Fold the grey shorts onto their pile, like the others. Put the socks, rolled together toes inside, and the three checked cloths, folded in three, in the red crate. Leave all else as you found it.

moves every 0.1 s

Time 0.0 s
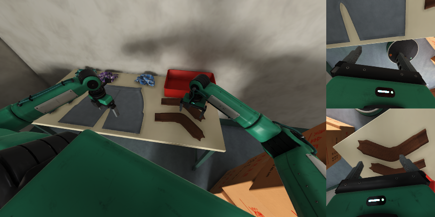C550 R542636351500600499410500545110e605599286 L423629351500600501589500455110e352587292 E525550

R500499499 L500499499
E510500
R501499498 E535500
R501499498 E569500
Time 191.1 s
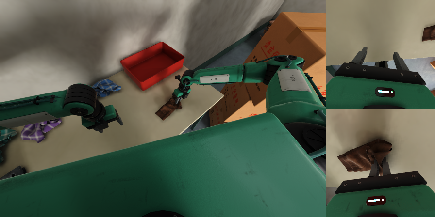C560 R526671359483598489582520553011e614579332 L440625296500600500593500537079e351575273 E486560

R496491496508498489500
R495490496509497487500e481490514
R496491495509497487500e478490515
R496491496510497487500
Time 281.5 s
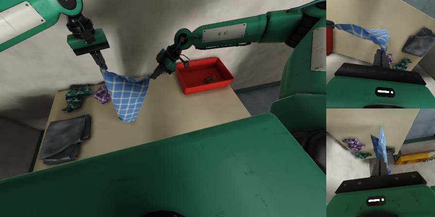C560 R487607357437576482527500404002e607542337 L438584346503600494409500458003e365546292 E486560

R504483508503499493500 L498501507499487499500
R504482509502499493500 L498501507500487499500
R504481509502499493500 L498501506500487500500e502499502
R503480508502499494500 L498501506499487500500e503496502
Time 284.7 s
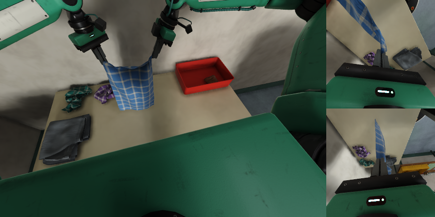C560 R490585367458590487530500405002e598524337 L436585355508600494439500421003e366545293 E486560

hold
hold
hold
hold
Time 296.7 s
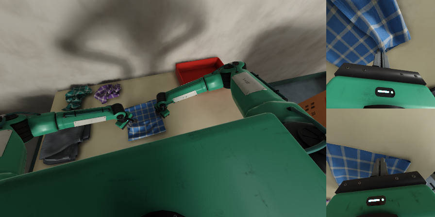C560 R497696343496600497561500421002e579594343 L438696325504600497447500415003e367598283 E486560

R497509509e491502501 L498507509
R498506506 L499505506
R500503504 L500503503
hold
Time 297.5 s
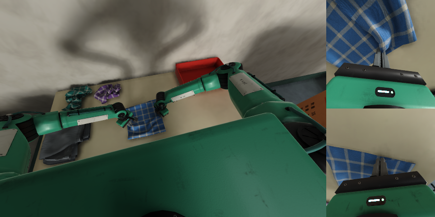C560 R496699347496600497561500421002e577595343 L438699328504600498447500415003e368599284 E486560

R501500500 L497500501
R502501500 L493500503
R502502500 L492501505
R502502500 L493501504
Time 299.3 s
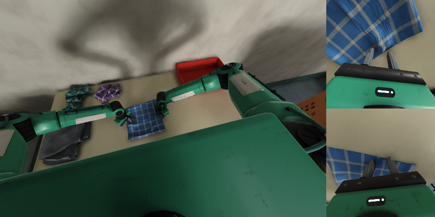C560 R497700347496600497561500421040e577595343 L434699331504600497447500415040e367598283 E486560

R502489500 L499490500
R502482501 L498483501
R502477503500501500500 L497478503500499500500e495487502
R500478506500504499500 L496479506500493500500e497489503
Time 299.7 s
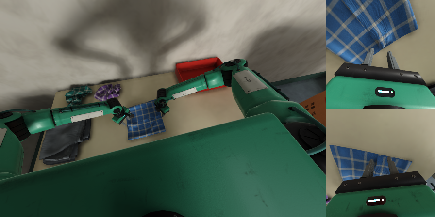C560 R497693348496600497561500421040e580592343 L433693332504600498447500415040e365594283 E486560

R498483508500507499503 L496484509499487501503e499493503
R498486512500508499500 L496487512499484501500
R497488515500509498500 L495487516499483501500
R496489518500509498500 L494488518499482502500
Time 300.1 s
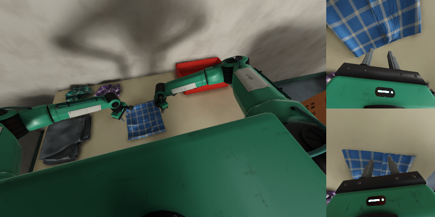C560 R496686354498600497550498413043e579589345 L430686338503600497471498404043e365592284 E486560

R494489521500509499504 L494490521499482502504
R494491525500509499500 L494491524499482502500
R493493528500509498500 L494492526500483501500
R492494531500508498500e481497504 L492494529500483501500
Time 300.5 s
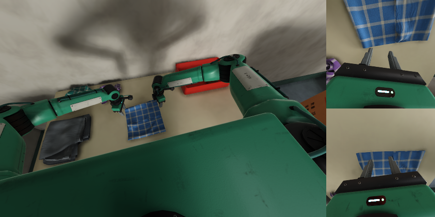C560 R493683366500600497538497407047e575587346 L427683349502600497497497400047e368592287 E486560

R490495533500508499503e480498503 L492495531499483501503
R491496533500508499500e479501502 L492496531499484502500
R492497530500507499500 L493497528500487502500
R494498522500505499500 L495498520500491501500
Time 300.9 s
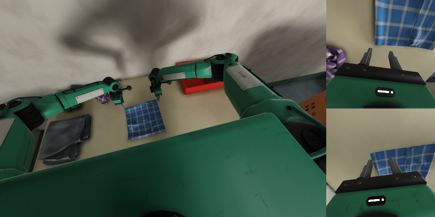C560 R490682379501600496528496404050e567587347 L424682362501600496519496402050e374592292 E486560

R497498513500503500500 L497498512500494500500
L499499504501497500500
R500499500
L501499499
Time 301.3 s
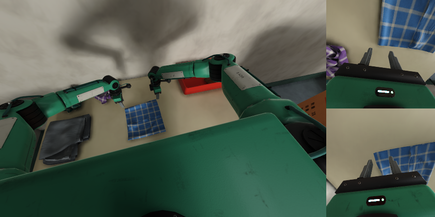C560 R489682382500600496526496403050e565587347 L424682364501600496523496403050e375592294 E486560

hold
hold
hold
R500502500 L501501499
R498505500500499500497 L502505499500500501497
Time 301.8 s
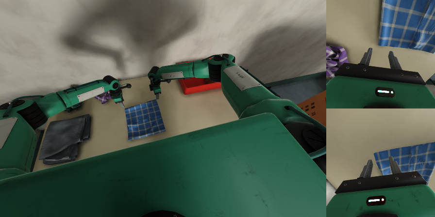C560 R489683382500600496526496404050e564588347 L424682364501600496523496403048e375593294 E486560

R495511501500498500500 L504512499e510505506
R493516502501497500500 L506517499500500500500e512508506
R493521502501496500500 L507521499e513512505
R494522503500495500497 L506522499500500500497
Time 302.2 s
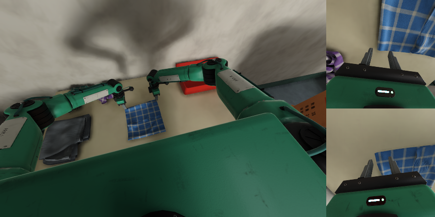C560 R486689383501600496530496405047e559592345 L426689364501600496523496403047e379596295 E486560

R495523501500496500500 L504522499
R497522500501497500500 L504522499
R499522498 L503521499
R499519499500499500500 L502518499
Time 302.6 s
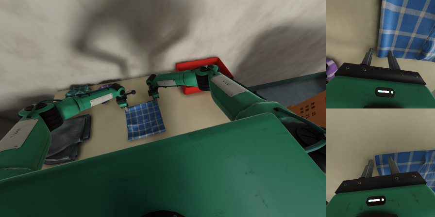C560 R484700384501600496535496406044e553598343 L428700364501600496523495403044e384601296 E486560

R500514499 L501513499
R500508499 L500507499
L501503499
L501502499
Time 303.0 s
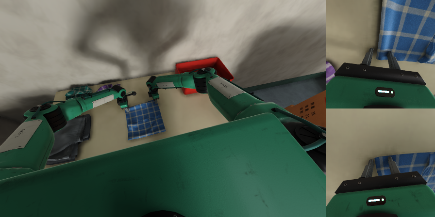C560 R484703385501600497535496406044e550601342 L427703365501600496523496403044e386604297 E486560

hold
hold
R501502497500500500493 L501502497500500500493
R502502495500500500486 L501502496500500500486
R502502494 L502502494
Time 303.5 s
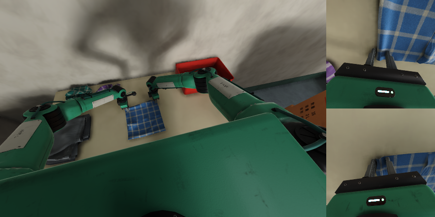C560 R484703384501600497535497406030e551601342 L427703365500600497523497403031e385604296 E486560

R502502495499500500490 L502502494499500499492
R503502494499500500490 L502502493
R503502495500500500493 L501502494499500500490
R503502495 L501502494500500500490
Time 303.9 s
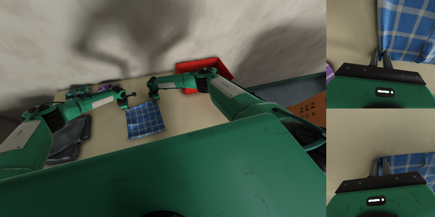C560 R485703383501600496535496406012e552601342 L428703363501600496523496403015e384604296 E486560

R503502495500500500496 L501502495500500500493
R503502494 L501502494
R503502495 L501502494500500500493
R503502494 L501502494500500500493
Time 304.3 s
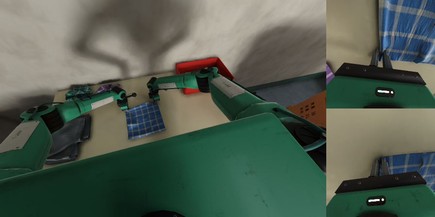C560 R485703381501600496535496406008e553600342 L428703362501600497523496403013e383604295 E486560

R503502494 L502502494500500500494
hold
hold
hold
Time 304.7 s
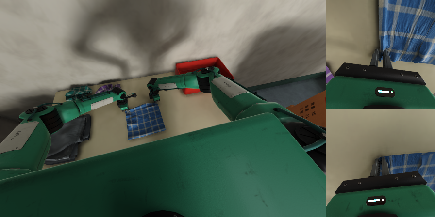C560 R485703380501600496535496406008e554600342 L429703361501600497523497403013e383604294 E486560

hold
hold
hold
R502500497 L500500497
R502497497 L500497497
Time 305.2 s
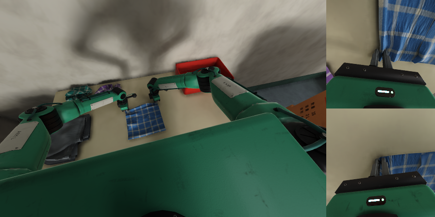C560 R486703380501600496535496406008e555600342 L429703360501600497523496403013e383604294 E486560

R502491496500500500495 L500492497e498494502
R502484496 L501486497
R503480494 L502482495
R503479492 L502482493
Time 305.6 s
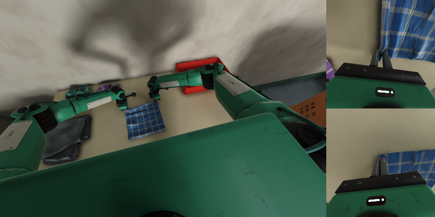C560 R486697377501600496535496406003e558597344 L429697359501600497523497403013e380600293 E486560

R502481491 L502484493
R502483491 L502486493
R503486490501499500500 L502488492501500500500
R504488489503498501500 L503489490502500501500
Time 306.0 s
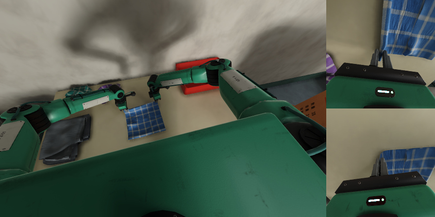C560 R487690374501600498536497407003e563592345 L430692355501600498523498403013e376597292 E486560

R504488486504498502500 L503489489503500501500
R504488484503498502500e512491502 L504489488504500501500
R505489483503498502500e511491502 L504491486504500501495
R505489482503498501500 L504492485503500501500
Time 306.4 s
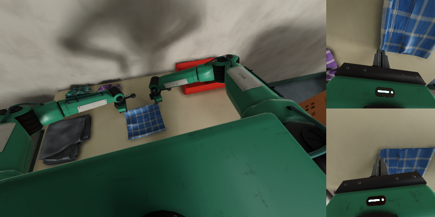C560 R489686367498600503539503408003e569588346 L431688350499600504523504403003e371595289 E486560

R505490480503498502500 L504492484503500501500
R505491480503498502500 L504492483503500501500
R506492480503498502500 L504493482503500501500
R506492479504498501500 L504494483504500501500e493496494
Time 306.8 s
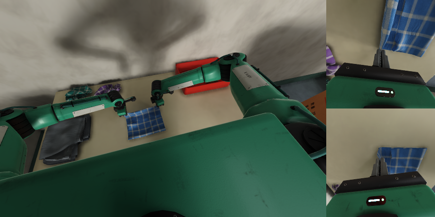C560 R491683360496600507541508409003e575586346 L432685344498600508523508403003e367594285 E486560

R506494479504498501500 L505495483504500500500
R506495480503498502500 L505495483503500501500
R506497480503498502500e508499499 L504497483503500501500
R505498481503498502500e506500499 L504499485504500501500
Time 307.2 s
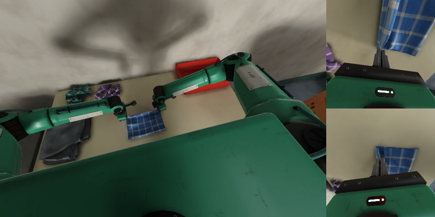C560 R493681350493599513544515411003e579585346 L434684337497599514523514404003e364594283 E486560

R505500482503498502500e509510495 L504501485504500501500
R505502481503498502500e513519491 L504501485503500501500
R505504481503498502500e513522489 L505502485503500501500
R505506482503498502500e513524487 L505504485504500501500
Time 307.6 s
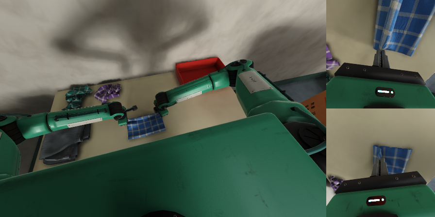C560 R494682344490598517546519413003e585591342 L435684331496598518523519404003e363595280 E486560

R505508482503497502500e513526485 L504506485504500501500
R504509482503497502500e512527484 L504507485503501501500
R505510482504498502500e512526483 L504508485503500501500
R505510482504498502500e511525482 L505508485504500501500
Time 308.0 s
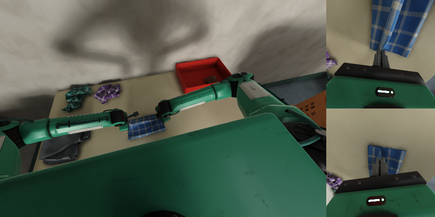C560 R497687335487597521549525416003e590603335 L437688324494597524522524406003e362598277 E486560

R505510483503498502500e511524481 L504508486504500501500
R504511484503498502500e511524481 L504509486504500501500
R504511484503498502500e510524480 L504509486503500501500
R504511484503499502500e509522480 L504509486503500501500
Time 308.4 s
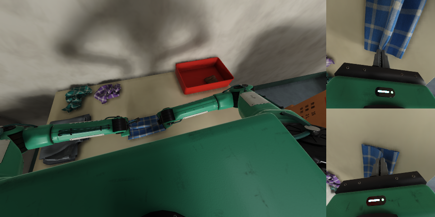C560 R498691330484596524550529419003e595613327 L438692319493596528522529407003e363602274 E486560

R504512485503500502500e507517482 L504509487503500501500
R504513486503500501500e506517482 L504511487503500501500
R503512488502500501500e506518481 L503511489
R503511490502500501500e505514485 L502509490502500500500
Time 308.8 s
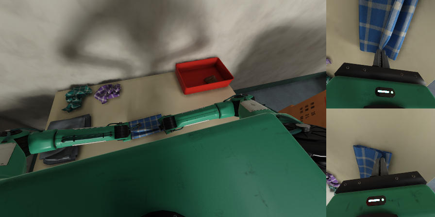C560 R499697324482594528550533420003e598621319 L440697314492594532521533408003e364607272 E486560

R502507493 L502506493
R501504495501500501500 L501503496
R500502497 L501501498
L500500499
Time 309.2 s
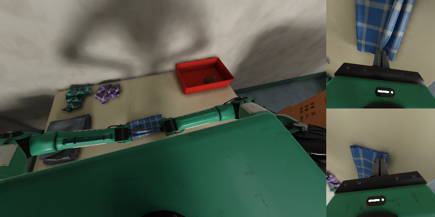C560 R500699322482594529549534420003e598623316 L440699313492594533522534408003e364608271 E486560

hold
hold
R502499496497500498511 L501499496498500500511
R503499493495501497525 L502499492494500499525
R503500492494502496500 L503499491493500498500
